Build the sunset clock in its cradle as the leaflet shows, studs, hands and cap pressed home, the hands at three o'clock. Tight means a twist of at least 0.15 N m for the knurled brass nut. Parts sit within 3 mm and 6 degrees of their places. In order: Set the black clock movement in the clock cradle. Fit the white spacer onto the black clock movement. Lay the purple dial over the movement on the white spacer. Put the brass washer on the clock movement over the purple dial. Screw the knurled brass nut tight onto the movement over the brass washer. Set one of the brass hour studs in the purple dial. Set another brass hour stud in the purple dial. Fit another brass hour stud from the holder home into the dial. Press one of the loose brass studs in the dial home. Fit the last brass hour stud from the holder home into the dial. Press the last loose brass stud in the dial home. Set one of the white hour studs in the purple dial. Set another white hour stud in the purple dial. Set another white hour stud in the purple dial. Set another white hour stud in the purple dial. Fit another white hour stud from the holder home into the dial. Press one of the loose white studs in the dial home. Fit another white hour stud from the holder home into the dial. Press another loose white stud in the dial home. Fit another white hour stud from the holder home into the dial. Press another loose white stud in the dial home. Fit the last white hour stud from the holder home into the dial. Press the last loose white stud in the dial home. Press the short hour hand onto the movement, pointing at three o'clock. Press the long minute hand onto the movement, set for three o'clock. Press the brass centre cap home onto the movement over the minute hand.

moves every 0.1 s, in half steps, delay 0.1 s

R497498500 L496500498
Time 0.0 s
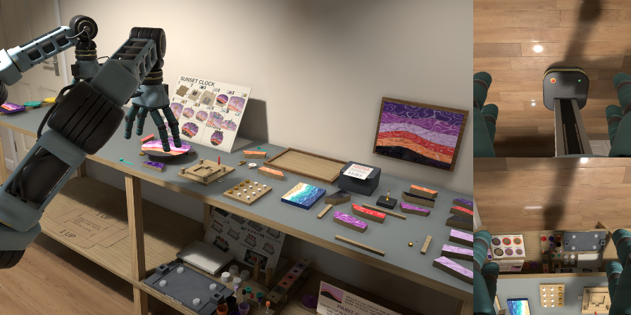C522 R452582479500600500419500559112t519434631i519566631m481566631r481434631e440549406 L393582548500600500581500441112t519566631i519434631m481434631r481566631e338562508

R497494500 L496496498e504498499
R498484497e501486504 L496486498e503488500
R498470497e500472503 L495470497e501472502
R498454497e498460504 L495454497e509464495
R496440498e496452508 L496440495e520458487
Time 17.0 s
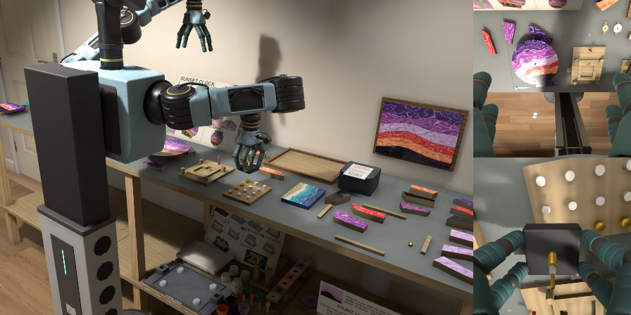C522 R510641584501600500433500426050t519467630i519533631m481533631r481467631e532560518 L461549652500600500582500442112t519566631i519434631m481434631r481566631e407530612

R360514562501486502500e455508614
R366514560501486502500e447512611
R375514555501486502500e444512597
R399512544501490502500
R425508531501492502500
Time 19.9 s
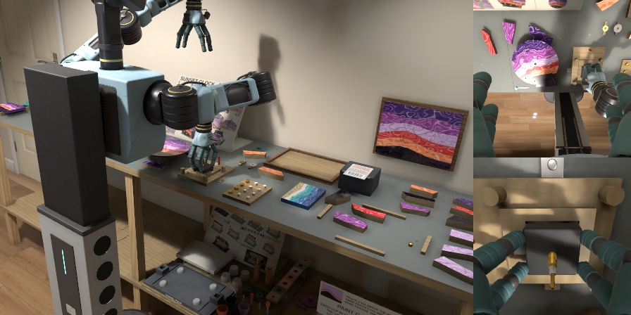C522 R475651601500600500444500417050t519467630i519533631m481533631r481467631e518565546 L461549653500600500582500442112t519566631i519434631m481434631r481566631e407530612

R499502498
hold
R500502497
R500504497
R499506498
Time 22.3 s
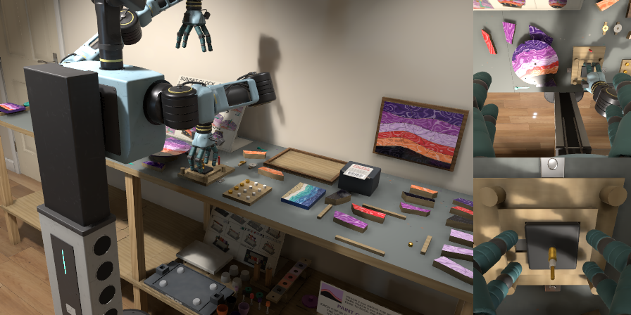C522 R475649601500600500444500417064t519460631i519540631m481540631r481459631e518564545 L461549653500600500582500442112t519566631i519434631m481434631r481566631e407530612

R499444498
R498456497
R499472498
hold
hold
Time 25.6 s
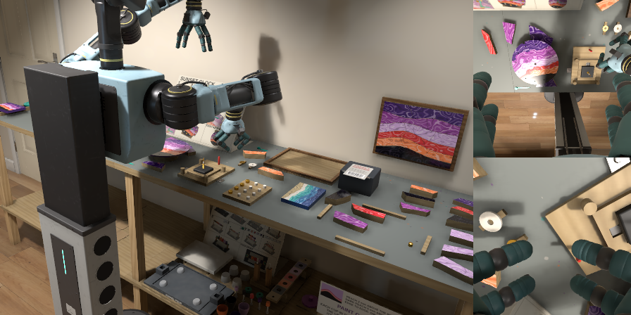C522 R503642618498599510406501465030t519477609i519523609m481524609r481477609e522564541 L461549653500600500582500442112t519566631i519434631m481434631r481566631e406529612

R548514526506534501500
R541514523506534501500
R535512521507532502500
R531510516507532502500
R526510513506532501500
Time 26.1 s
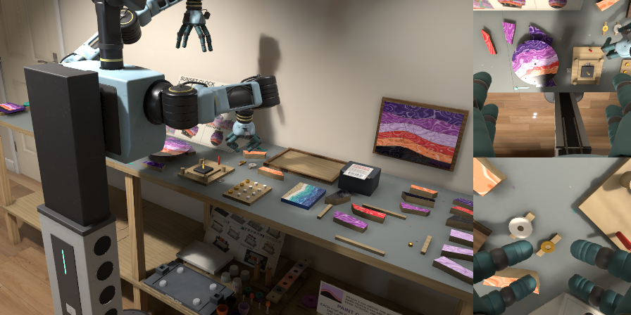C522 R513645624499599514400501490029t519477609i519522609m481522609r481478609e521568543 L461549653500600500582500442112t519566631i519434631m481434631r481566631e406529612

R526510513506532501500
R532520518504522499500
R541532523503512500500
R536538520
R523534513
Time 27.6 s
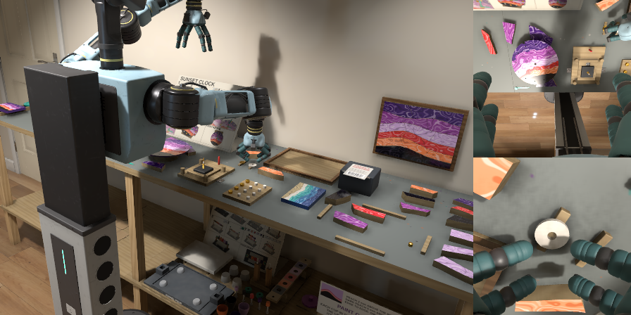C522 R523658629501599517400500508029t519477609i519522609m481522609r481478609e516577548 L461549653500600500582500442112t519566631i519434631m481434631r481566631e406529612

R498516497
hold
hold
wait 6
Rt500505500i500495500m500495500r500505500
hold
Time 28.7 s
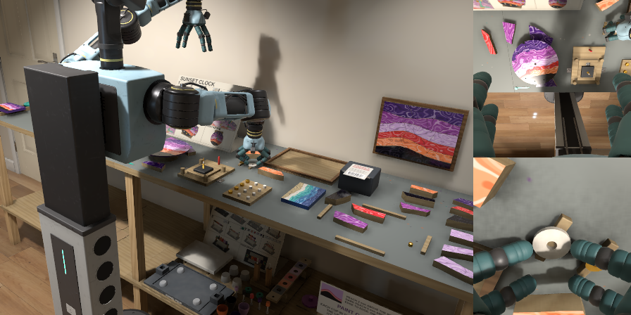C522 R523661629501599517400500508029t519477609i519522609m481522609r481478609e515579548 L461549653500600500582500442112t519566631i519434631m481434631r481566631e406529612

Rt500505500i500495500m500495500r500505500
Rt500503500
R498498497t500502499i500497498m500497498r500503498
Rt500504498i500494497m500495497r500505497
R498496497m500495497r500505497 L492512496500494500500
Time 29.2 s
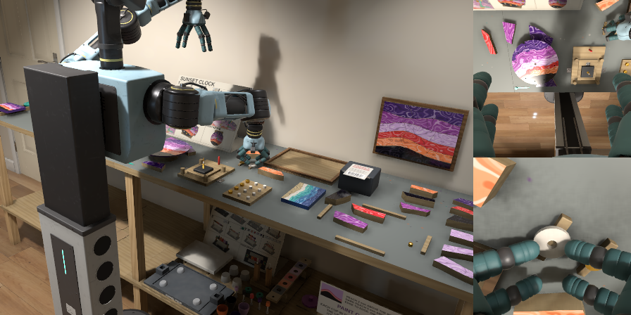C522 R523660629501599517400500508019t519483609i519518609m481516608r481484608e515579548 L461549653500600500582500442112t519566631i519434631m481434631r481566631e406529612

R498490497t500504497i500493496m500495497r500505497 L480530490500482500500
R489476493t500504498i500493497m500497499r500503499 L463560486500466500500
R476460489t500503499i500495498m500501501r500499501 L444590478500450500500
R449450477500486500500t500502499i500496498 L434612471499438498500
R421448461500464500500 L427628466499430498500e379510537
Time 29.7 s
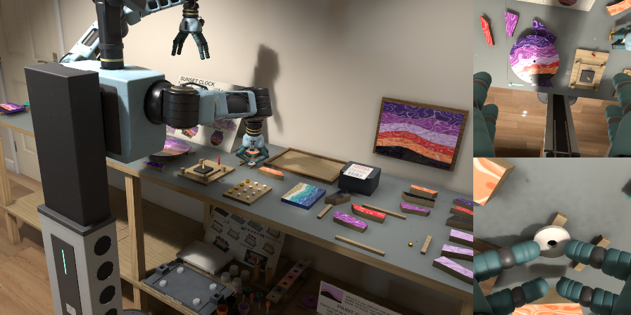C522 R521656628501598517400500508018t519483609i519517609m481512606r481488606e518574545 L455561651499600501593501462112t519566631i519434631m481434631r481566631e385527621

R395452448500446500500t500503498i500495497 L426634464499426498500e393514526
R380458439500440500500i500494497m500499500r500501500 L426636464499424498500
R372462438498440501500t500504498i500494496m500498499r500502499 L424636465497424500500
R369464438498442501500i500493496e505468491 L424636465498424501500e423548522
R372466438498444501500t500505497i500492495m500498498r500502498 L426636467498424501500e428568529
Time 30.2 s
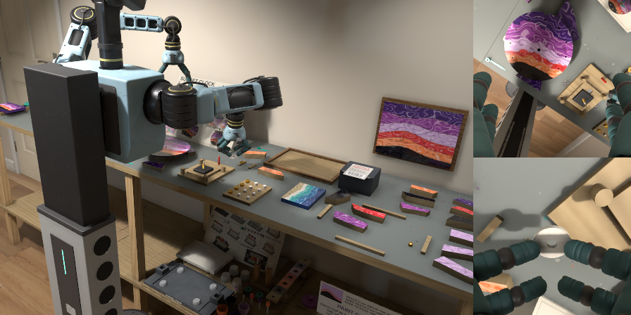C522 R496646617495598517405501469018t519483609i519517609m481512607r481488607e523565539 L439591644500600500598500519112t519566631i519434631m481434631r481566631e362532626

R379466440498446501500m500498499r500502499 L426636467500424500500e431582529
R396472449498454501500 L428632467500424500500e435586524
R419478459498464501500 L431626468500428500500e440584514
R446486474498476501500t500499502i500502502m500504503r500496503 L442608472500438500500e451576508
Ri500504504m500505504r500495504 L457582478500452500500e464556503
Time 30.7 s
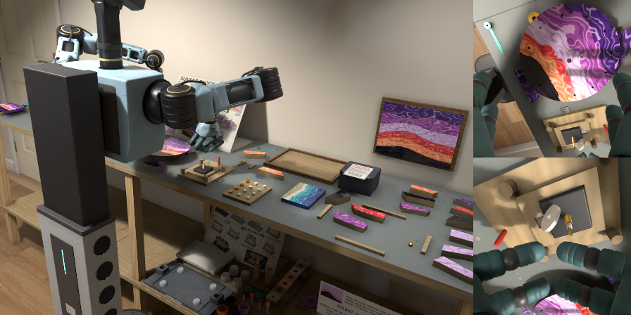C522 R473640606490598514421501438006t519488606i519510605m481510606r481490605e522560540 L423621637500600500572500569112t519566631i519434631m481434631r481566631e347550631

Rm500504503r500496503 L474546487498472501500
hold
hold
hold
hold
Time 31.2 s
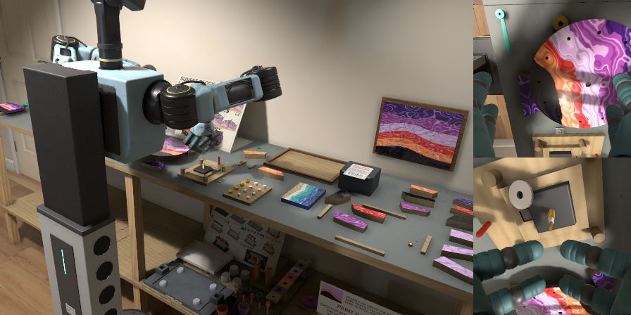C522 R471640605489599513424500435013t519486609i519514609m481514609r481486609e522560540 L418629635500600499560501580112t519566631i519434631m481434631r481566631e345554631

R508504497504482505500t500492500i500508500m500508500r500492500
R518510494507460512500
R533520490510430520500m500507500r500493500
R544526488514406527500
R548530487518392532500
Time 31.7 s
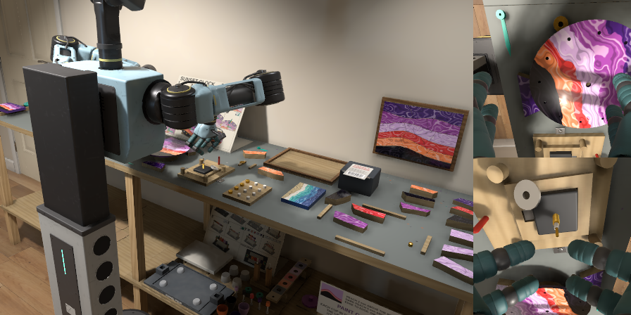C522 R474642604478597512445498416027t519478609i519522609m481522609r481478609e526567534 L418629635500600499560501580112t519566631i519434631m481434631r481566631e345554631

R550530489518392532500
R538526490515410529500
R528518493512432521500
R513510494509460511500
hold
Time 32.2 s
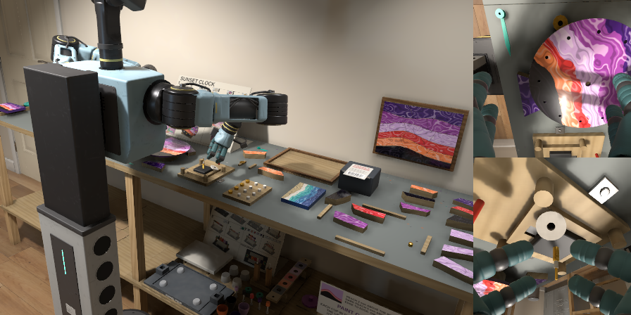C522 R483647602453588498511503401028t519478609i519522609m481522609r481478609e527578532 L419629635500600499560501580112t519566631i519434631m481434631r481566631e345554631

hold
R500500497500500500500
hold
hold
R494510499
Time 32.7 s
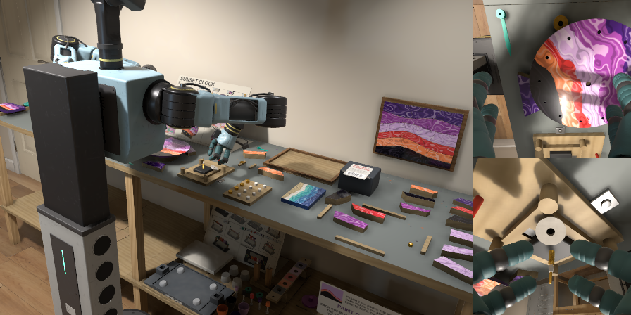C522 R483648602452588497515504401028t519478609i519522609m481522609r481478609e527578532 L418629635500600499560501580112t519566631i519434631m481434631r481566631e345554631

R487522500
R484528500
R486524498
R489520496
R492514496
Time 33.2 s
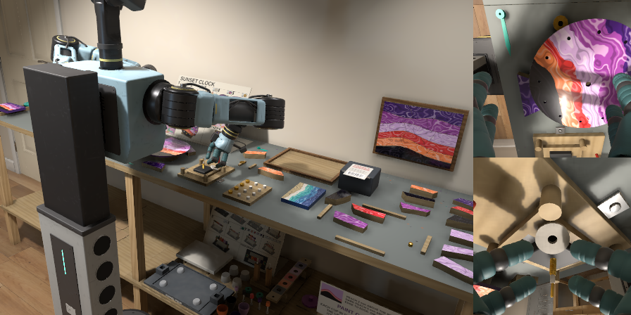C522 R481653602452588496515504401028t519478609i519522609m481522609r481478609e526581533 L418629635500600499560501580112t519566631i519434631m481434631r481566631e345554631

R495508497
hold
hold
hold
Rt500505500i500495500m500495500r500505500
hold
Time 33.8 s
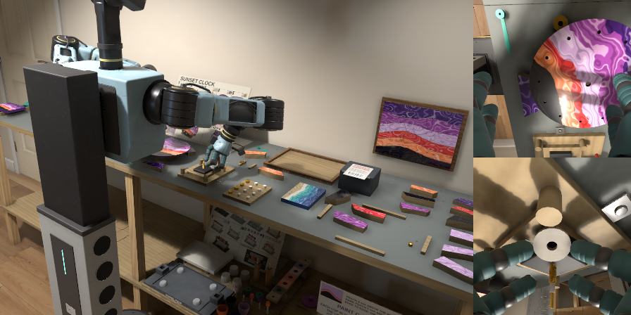C522 R480654602453588497515504401027t519479609i519522609m481522609r481478609e526581534 L418629635500600499560501580112t519566631i519434631m481434631r481566631e345554631

Rt500505500i500495500m500495500r500505500
Rt500504500m500495500r500505500
Rt500501499i500498499m500499499r500501499
Rt500502498i500496497m500497497r500503497
R499492498
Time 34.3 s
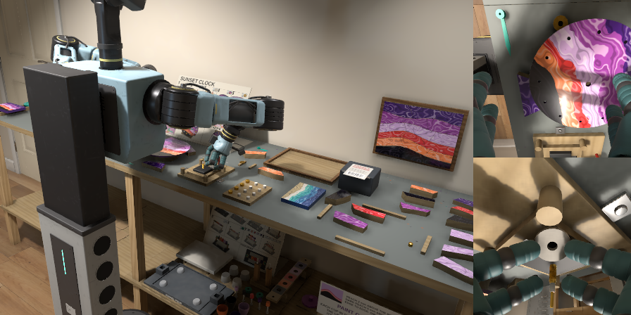C522 R480654602453588497515504401018t519483609i519517609m481516608r481484608e526581534 L418629635500600499560501580112t519566631i519434631m481434631r481566631e345554631

R499478498t500504498i500493497m500495498r500505498
R500464497t500505498i500493497
R500456497m500497499r500503499
R493456495502500496500i500492496
R481458495501500489500
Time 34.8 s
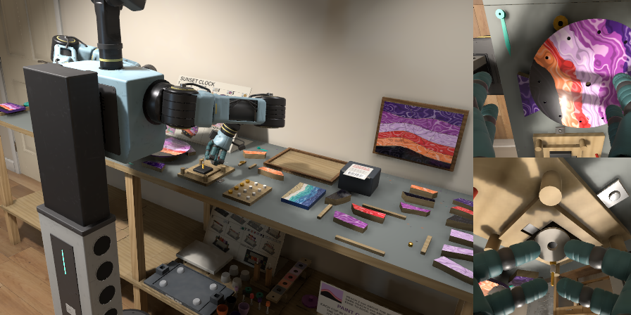C522 R480647602453588497515505401018t519483609i519517610m481511606r481489606e527578532 L418629635500600499560501580112t519566631i519434631m481434631r481566631e345554631

R465464492502498470500
R453470489503496442500e474426551 Le503498500
R451476490505496429500
R457482491505496435500
R469488494504498453500
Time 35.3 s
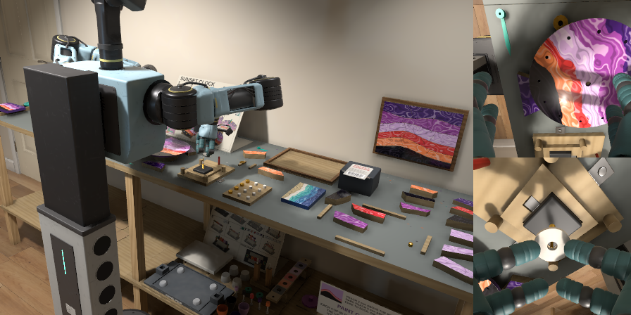C522 R472641600490599499518501402018t519483609i519517610m481511606r481489606e521564542 L418629635500600499560501580112t519566631i519434631m481434631r481566631e345554631

L500500497
hold
hold
hold
hold
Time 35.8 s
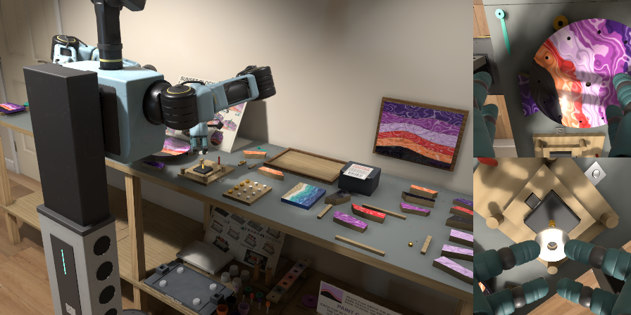C522 R470641600500600500518500402018t519483609i519517610m481511606r481489606e518561545 L419629635500600499560501580112t519566631i519434631m481434631r481566631e345554631

hold
hold
R500500497
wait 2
R500502497
R500506497
R500510497
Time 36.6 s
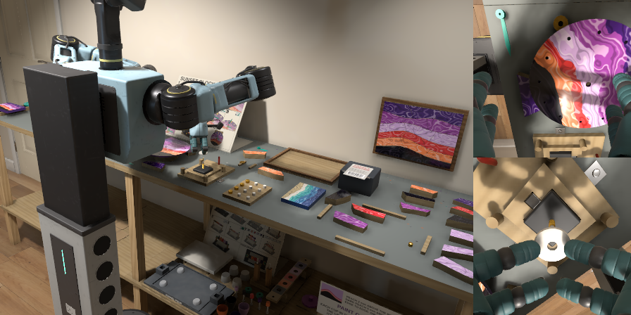C522 R470641600500600500518500402018t519483609i519517610m481511606r481489606e518561546 L418630635500600499560501580112t519566631i519434631m481434631r481566631e345554631

R500512497t500504498i500492494
R500514497
R500514497
R500514497
R500512497
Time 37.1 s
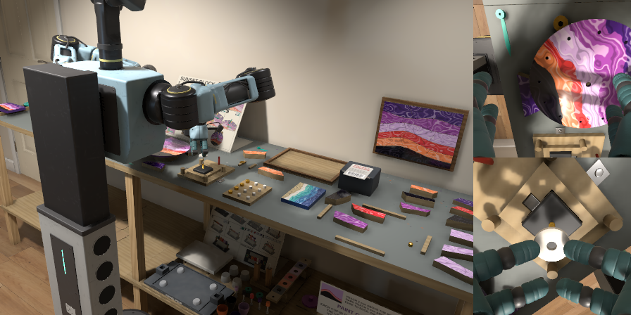C522 R470644600500600500518500402018t519483609i519517609m481511606r481489606e518563546 L418630635500600499560501580112t519566631i519434631m481434631r481566631e345554631

R500512497
R500512497
R500514497
R500514497
R500512497
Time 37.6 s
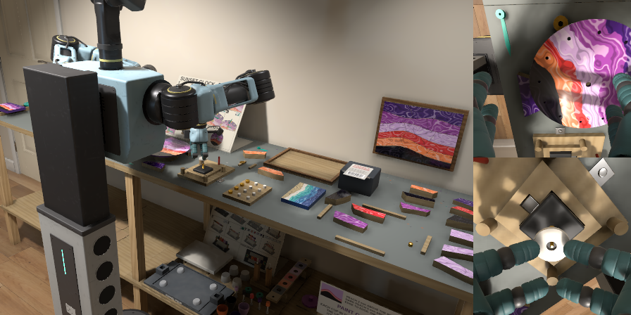C522 R470647600500600500518500402018t519483609i519517609m481511606r481489606e517565547 L418630635500600499560501580112t519566631i519434631m481434631r481566631e345554631

R499512498
R499512498
R500510497
R500506497
R500504497
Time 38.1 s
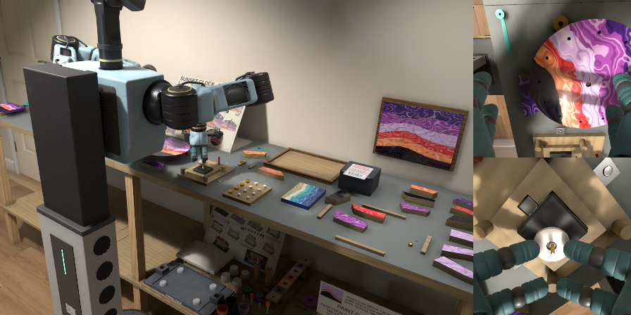C522 R470650600500600500518500402018t519483609i519517609m481511606r481489606e517566547 L418630635500600499560501580112t519566631i519434631m481434631r481566631e345554631

hold
R500502497
R500502497
R500502497
R500502497
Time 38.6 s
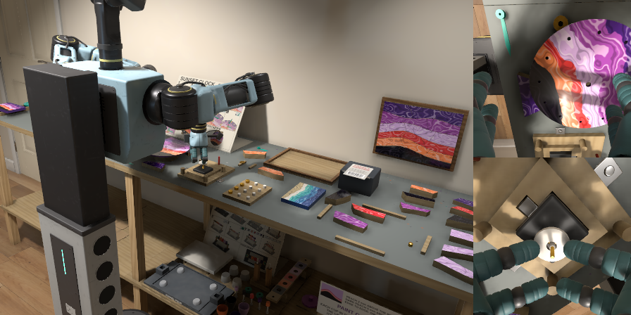C522 R470651600500600500518500402018t519483609i519517609m481511606r481489606e517566547 L418630635500600499560501580112t519566631i519434631m481434631r481566631e345554631

R500504497
R500506497
R500508497
R500512497
R500512497
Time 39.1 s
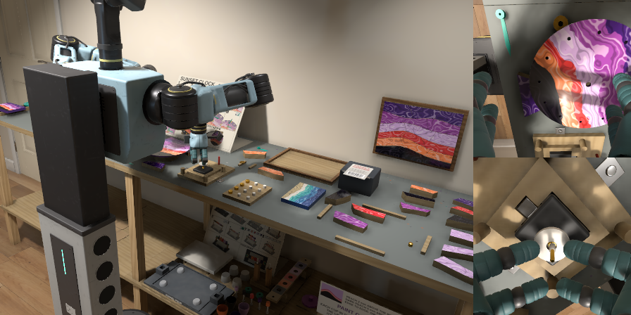C522 R470652600500600500518500402018t519483609i519517609m481511606r481489606e517567547 L418630635500600499560501580112t519566631i519434631m481434631r481566631e345554631

R500514497
R500512497
R500510497
R500506497
R500504497
